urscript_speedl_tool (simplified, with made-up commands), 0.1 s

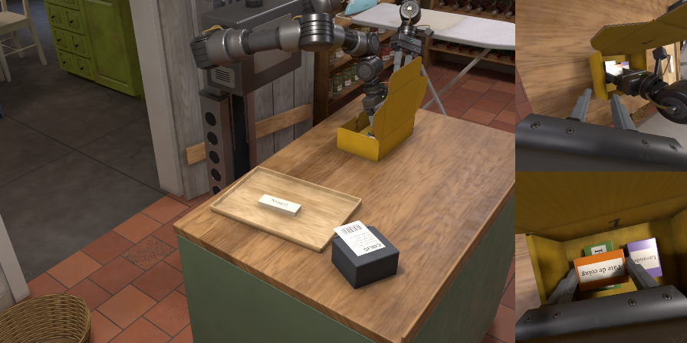R 399 878 1627, 26 94 -22, -65 0 -76, 83. L 477 734 1766, -19 82 -54, -82 -44 -38, 36. Base. Camera 920, -2 54 84, 100 4 0

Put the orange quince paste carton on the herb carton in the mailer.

right: speedl(in_tool([0.000, 0.000, 0.000, 0.00, 0.00, 0.00]), a=5)
right: rq_move(33)
left: speedl(in_tool([0.000, 0.000, 0.000, 0.00, 0.00, 0.00]), a=5)
left: rq_move(171)
set_base([0.000, 0.000, 0.00])
